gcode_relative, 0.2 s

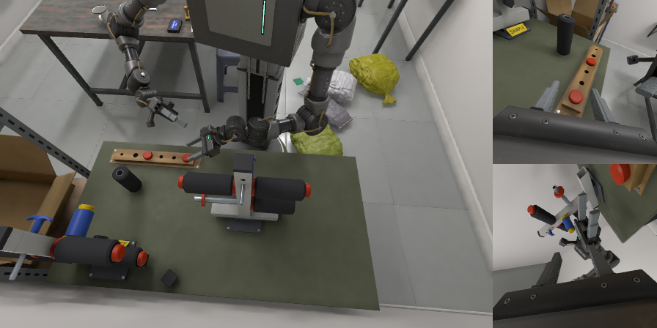R 359 -165 162, 33 94 10, -36 22 -91, 52. L 433 -91 100, 48 -73 -48, -84 -54 0, 58. Base. Camera 773 283 884, -42 -17 -89, -38 93 0

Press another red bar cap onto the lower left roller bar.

T1 G91 G1 X0.0 Y0.0 Z0.0 A0.0 B0.0 C0.0 S52.8
T2 G91 G1 X1.7 Y-20.7 Z-9.4 A2.3 B1.4 C0.3 S57.9
